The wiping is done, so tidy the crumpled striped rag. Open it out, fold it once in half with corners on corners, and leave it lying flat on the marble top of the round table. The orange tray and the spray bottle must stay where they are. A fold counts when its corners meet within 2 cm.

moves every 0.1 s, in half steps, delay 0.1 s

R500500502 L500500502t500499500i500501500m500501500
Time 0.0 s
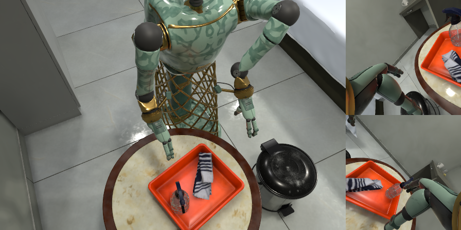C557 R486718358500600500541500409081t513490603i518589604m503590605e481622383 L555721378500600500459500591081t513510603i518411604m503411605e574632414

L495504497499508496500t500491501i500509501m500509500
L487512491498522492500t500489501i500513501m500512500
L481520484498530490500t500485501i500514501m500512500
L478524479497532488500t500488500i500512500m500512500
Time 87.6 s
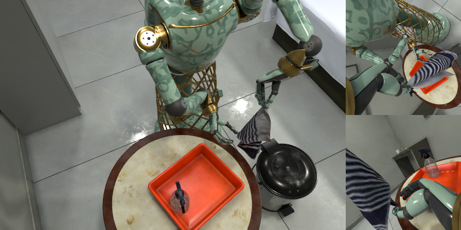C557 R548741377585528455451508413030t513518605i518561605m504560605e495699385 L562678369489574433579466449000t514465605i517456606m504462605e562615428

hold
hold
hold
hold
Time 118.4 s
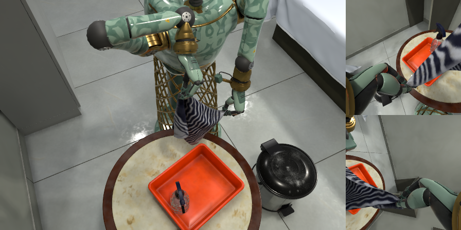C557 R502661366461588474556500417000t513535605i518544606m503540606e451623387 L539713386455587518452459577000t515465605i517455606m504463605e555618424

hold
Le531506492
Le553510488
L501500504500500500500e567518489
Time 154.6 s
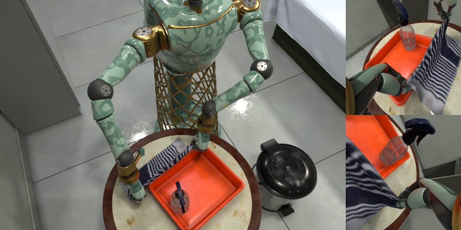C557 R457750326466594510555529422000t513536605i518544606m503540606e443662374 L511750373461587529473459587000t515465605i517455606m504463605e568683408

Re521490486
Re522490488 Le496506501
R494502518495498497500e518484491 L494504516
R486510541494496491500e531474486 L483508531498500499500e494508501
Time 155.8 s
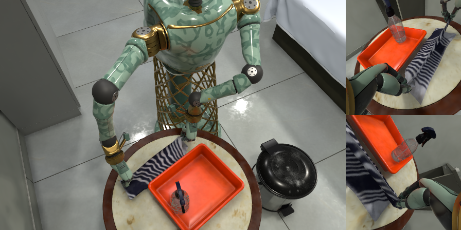C557 R446758343480598493562507421000t513536605i518544606m503540606e446661372 L501759388463589525471463589000t515465605i517455606m504463605e561691412

R481538532489498490500 L486538526496498499500
R484540527489498490500 L488538524
R487536522490498494500 L492534517498500499500
R491528515495498495500 L495526512
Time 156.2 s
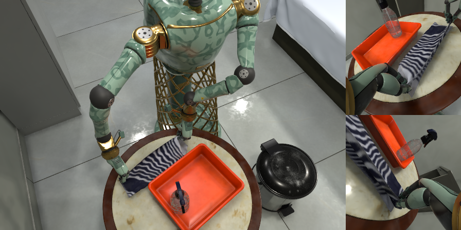C557 R441767349487598483564495423000t513536605i518544606m503540606e442673376 L497767394463590522470466589000t515465605i517455606m504463605e557697415

R498518509 L498516507
hold
R502498501498500500500
hold
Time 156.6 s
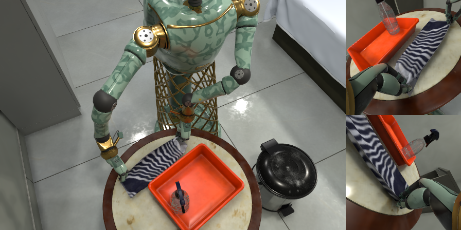C557 R440772351490598480564491424000t513536605i518544606m503540606e442679378 L496771395464591522470467589000t515465605i517455606m504463605e554699417

hold
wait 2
R500498498
hold
hold
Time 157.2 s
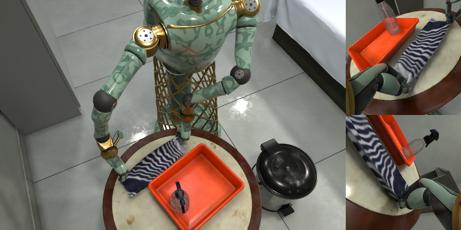C557 R440772350490597480564491424000t513536605i518544606m503540606e442679378 L496771395464591522470467589000t515465605i517455606m504463605e554699417

hold
hold
hold
hold
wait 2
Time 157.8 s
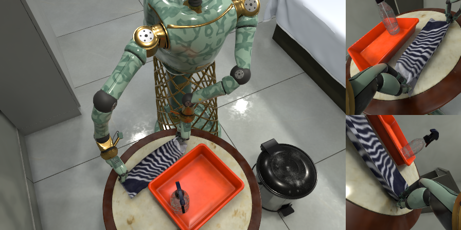C557 R440772350490597480564491424000t513536605i518544606m503540606e442679378 L496771395464591522470466589000t515465605i517455606m504463605e554699417

hold
hold
hold
hold
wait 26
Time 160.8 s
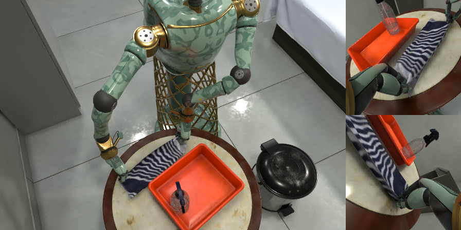C557 R440772350490597480564491424000t513536605i518544606m503540606e442679378 L496771395464591522470466589000t515465605i517455606m504463605e554699417

hold
hold
hold
hold
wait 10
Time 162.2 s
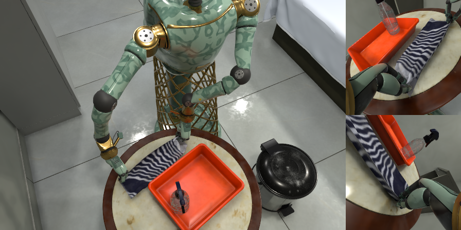C557 R440772350490597480564491424000t513536605i518544606m503540606e442679378 L496771395464591522470466589000t515465605i517455606m504463605e554699417

hold
hold
hold
hold
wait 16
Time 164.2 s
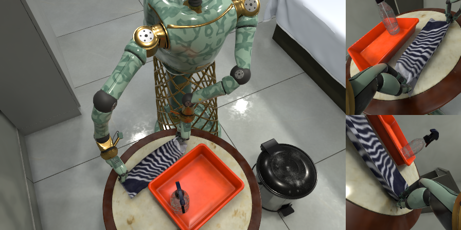C557 R440772350490597480564491424000t513536605i518544606m503540606e442679378 L496771395464591522470466589000t515465605i517455606m504463605e554699417

hold
hold
hold
hold
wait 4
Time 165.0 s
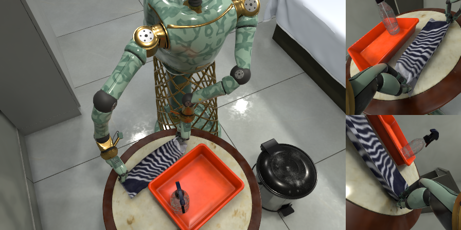C557 R440772350490597480564491424000t513536605i518544606m503540606e442679378 L496771395464591522470466589000t515465605i517455606m504463605e554699417

hold
hold
hold
hold
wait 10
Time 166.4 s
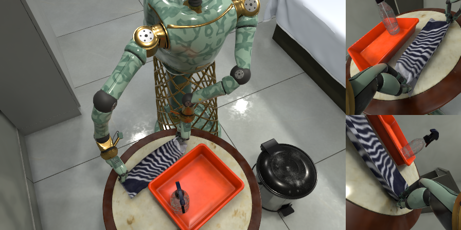C557 R440772350490597480564491424000t513536605i518544606m503540606e442679378 L496771395464591522470466589000t515465605i517455606m504463605e554699417

hold
hold
hold
hold
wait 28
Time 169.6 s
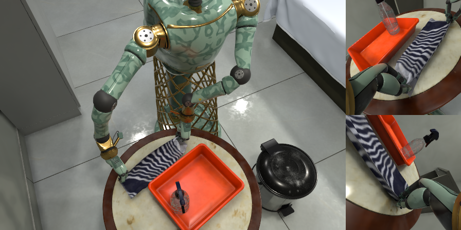C557 R440772350490597480564491424000t513536605i518544606m503540606e442679378 L496771395464591522470466589000t515465605i517455606m504463605e554699417

hold
hold
hold
hold
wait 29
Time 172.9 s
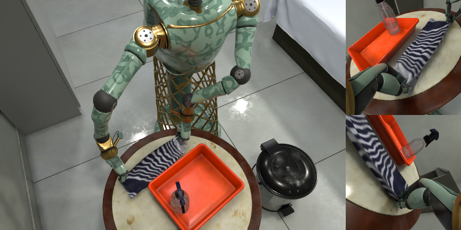C557 R440772350490597480564491424000t513536605i518544606m503540606e442679378 L496771395464591522470466589000t515465605i517455606m504463605e554699417

hold
hold
hold
hold
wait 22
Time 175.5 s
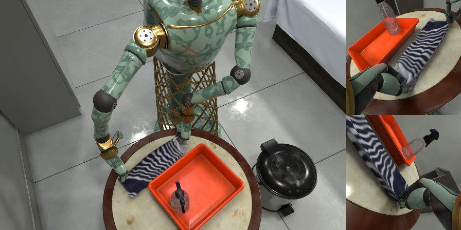C557 R440772350490597480564491424000t513536605i518544606m503540606e442679378 L496771395464591522470466589000t515465605i517455606m504463605e554699417

hold
hold
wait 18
R507484496500500502500 L505482495495514497500
R512468489502500501500 L509466487490528494500
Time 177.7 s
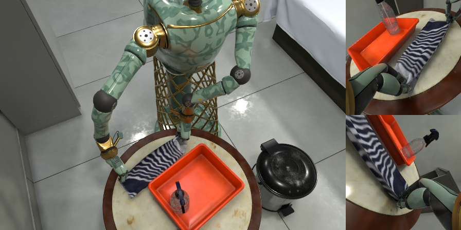C557 R440772350490597480564491424000t513536605i518544606m503540606e442679378 L496771395464591522470466589000t515465605i517455606m504463605e554699417

R514462488502500501500 L513462486490532494500
R513462488503500503500 L514462484490532494500
R516464483 L514462482488534495500e520470482
R518466481502502501500 L515464480488534495500
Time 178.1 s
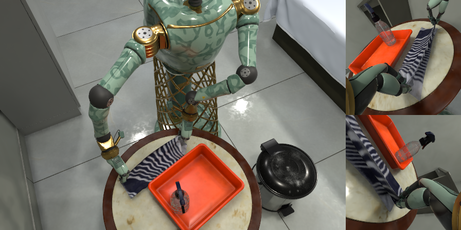C557 R443764347488598482564494423000t513536605i518544606m503540606e441670376 L499763391473594522490474596000t515465605i517455606m504463605e559692412

R520468480 L519468477490532494500
R521472478500500502500 L520472474490534494500
R523476476503500503500 L522476474490534494500
R524478473 L522480474490532494500
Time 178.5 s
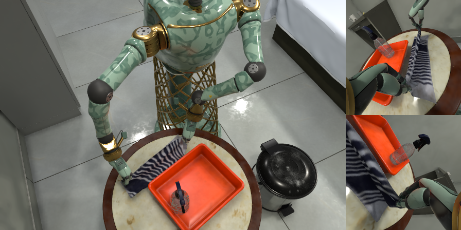C557 R447757341486598484564496423000t513536605i518544606m503540606e444661373 L504755385484597520519483597000t515465605i517455606m504463605e564682407

R525482475 L522482472488532495500
R523488478500500502500 L522484474488532495500
R518490483503502503500 L518488481490532494500
R514492488 L513490486490530494500
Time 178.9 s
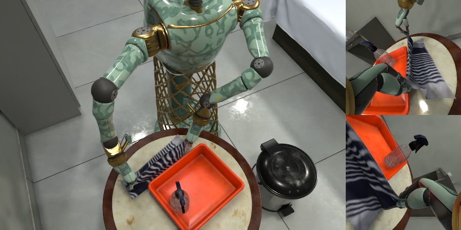C557 R452754336485598486564498423000t513536605i518544606m503540606e447659372 L508752379492598516539488591000t515465605i517455606m504463605e567677406

R507494494 L507494494493520498500
L502498501
hold
hold
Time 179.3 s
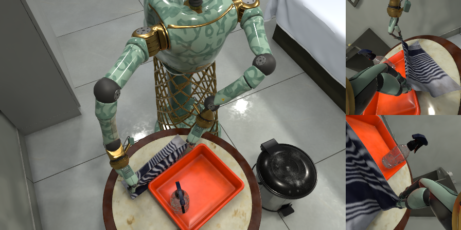C557 R453753334484598487563500422000t513536605i518544606m503540606e449658371 L510751376496599512552492585000t515465605i517455606m504463605e567673405

R503500503
hold
L501500504
L501500506
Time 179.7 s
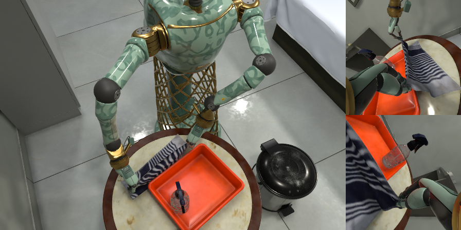C557 R453753334484598487563500422000t513536605i518544606m503540606e449658371 L510751377496599512552492585000t515465605i517455606m504463605e567673405

hold
L501500504
hold
hold
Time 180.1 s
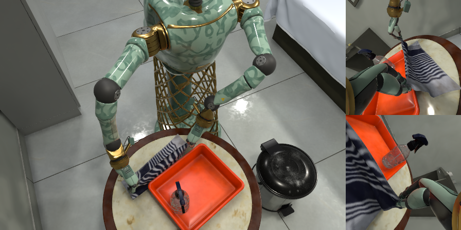C557 R453753334484598487563500422000t513536605i518544606m503540606e449658371 L510751377496599512552492585000t515465605i517455606m504463605e567674405

hold
hold
hold
hold
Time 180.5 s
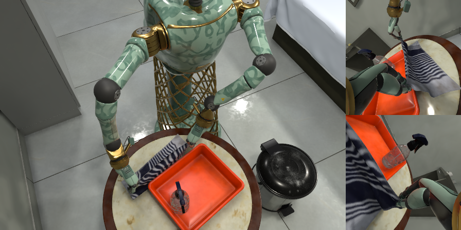C557 R453753334484598487563500422000t513536605i518544606m503540606e449658371 L510751377496599512552492585000t515465605i517455606m504463605e567674405

hold
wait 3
R510492491 L510496491
R517486479 L519490479
R519486479 L519490479
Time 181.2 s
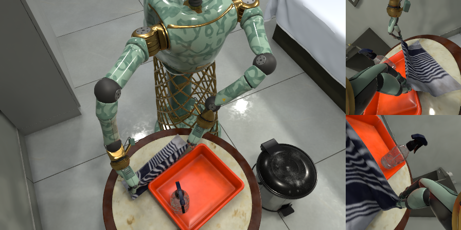C557 R455752332484598487563500422000t513536605i518544606m503540606e450658371 L511750375496599512552491585000t515465605i517455606m504463605e568673405

R514490484 L514492484
R508494492 L509496494500500498500
hold
L501500504
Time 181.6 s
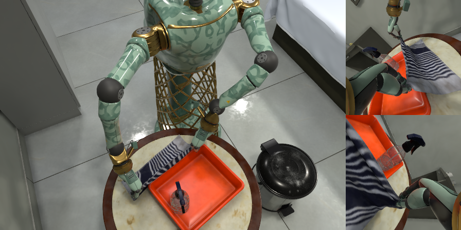C557 R457751329484598487563500422000t513536605i518544606m503540606e451657370 L514749372497599512552491585000t515465605i517455606m504463605e568670405

hold
hold
R503498503
hold
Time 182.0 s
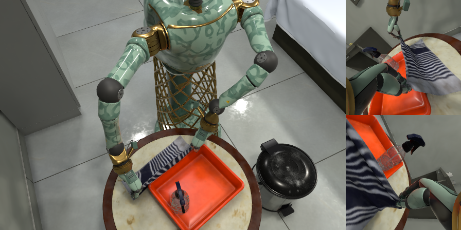C557 R457751329484598487563500422000t513536605i518544606m503540606e452657370 L514749372497599512552491585000t515465605i517455606m504463605e568670405

hold
hold
hold
hold
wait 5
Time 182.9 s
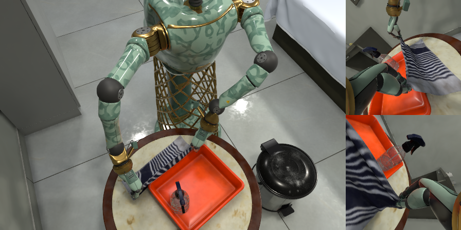C557 R457751329484598487563500422000t513536605i518544606m503540606e452657370 L514749372497599512552491585000t515465605i517455606m504463605e568670405

hold
hold
hold
hold
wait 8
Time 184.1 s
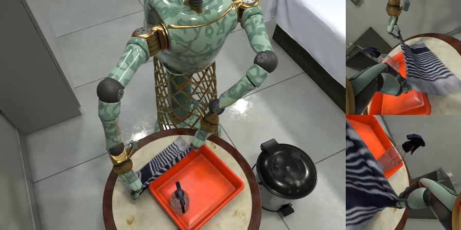C557 R457751329484598487563500422000t513536605i518544606m503540606e452657370 L514749372497599512552491585000t515465605i517455606m504463605e568670405

hold
hold
hold
hold
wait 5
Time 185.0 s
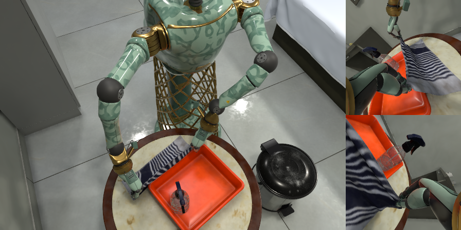C557 R457751329484598487563500422000t513536605i518544606m503540606e452657370 L514749372497599512552491585000t515465605i517455606m504463605e568670405

hold
hold
hold
hold
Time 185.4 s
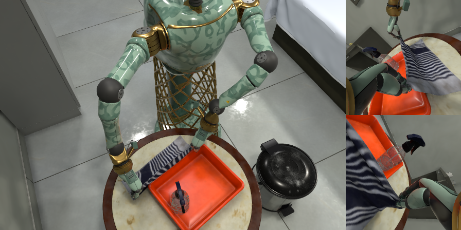C557 R457751329484598487563500422000t513536605i518544606m503540606e452657370 L514749372497599512552491585000t515465605i517455606m504463605e568670405

hold
hold
hold
hold
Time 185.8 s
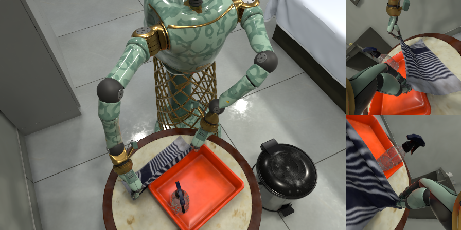C557 R457751329484598487563500422000t513536605i518544606m503540606e452657370 L514749372497599512552491585000t515465605i517455606m504463605e568670405

hold
hold
hold
hold
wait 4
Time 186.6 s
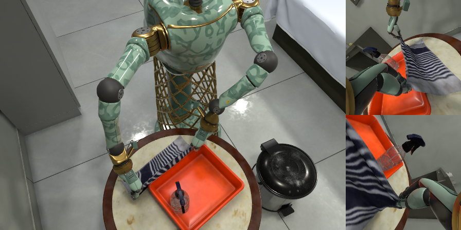C557 R457751329484598487563500422000t513536605i518544606m503540606e452657370 L514749372497599512552491585000t515465605i517455606m504463605e568670405

hold
hold
hold
hold
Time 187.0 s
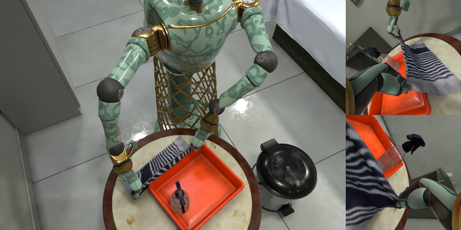C557 R457751329484598487563500422000t513536605i518544606m503540606e452657370 L514749372497599512552491585000t515465605i517455606m504463605e568670405

hold
hold
hold
hold
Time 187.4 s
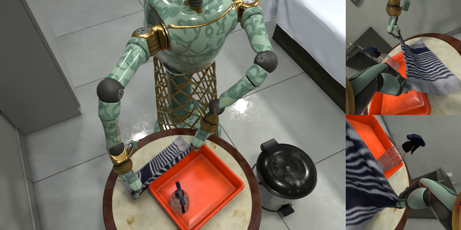C557 R457751329484598487563500422000t513536605i518544606m503540606e452657370 L514749372497599512552491585000t515465605i517455606m504463605e568670405

hold
hold
hold
hold
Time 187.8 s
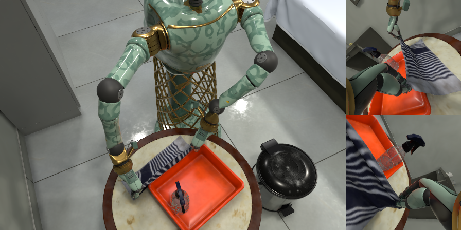C557 R457751329484598487563500422000t513536605i518544606m503540606e452657370 L514749372497599512552491585000t515465605i517455606m504463605e568670405

hold
hold
hold
hold
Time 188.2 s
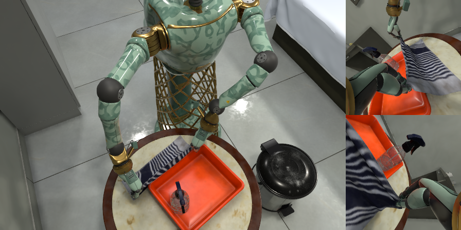C557 R457751329484598487563500422000t513536605i518544606m503540606e452657370 L514749372497599512552491585000t515465605i517455606m504463605e568670405

hold
hold
hold
hold
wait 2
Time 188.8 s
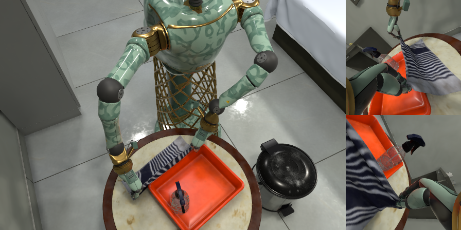C557 R457751329484598487563500422000t513536605i518544606m503540606e452657370 L514749372497599512552491585000t515465605i517455606m504463605e568670405

hold
hold
R500496500498500499500 L505500495
R500496498497498497500e487508505 L509498485
R498496499497498497500e487508505 L505496488
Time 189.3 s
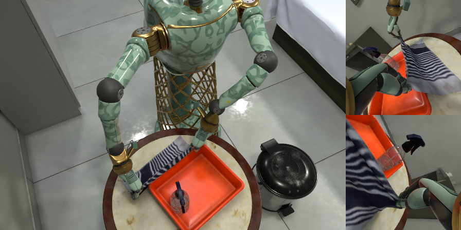C557 R457751328484598486563499422000t513536605i518544606m503540606e451657370 L514749371497599512552491585000t515465605i517455606m504463605e567670405

R495496503495500497500e487508505 L500496498
R491498513495498497500e486504508 L488498518
R485498522495498497500 L478496535
R481498532495500497500 L474496542
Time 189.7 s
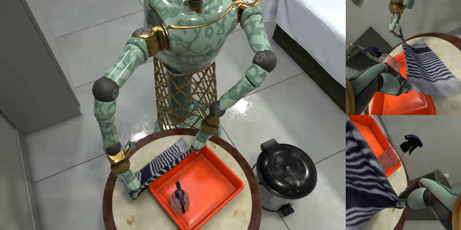C557 R455750328487598483564495423000t513536605i518544606m503540606e448658372 L513749370497599512552491585000t515465605i517455606m504463605e566669404

R480500536495500497500 L472500544
R480506534497498497500 L472508542
R482512534497498497500 L473514540
R481518532495500497500 L477522539
